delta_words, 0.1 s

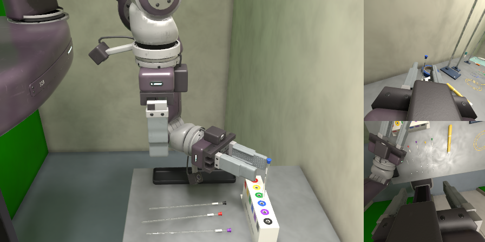R -37 295 479, 0 100 0, 4 0 -100, 94. L 143 402 522, 78 0 -62, -62 -1 -78, 34. Camera 557, 0 50 87, 100 0 0

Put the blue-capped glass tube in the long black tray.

R right 0 L right 11 near 9 tipaway 0 close 3
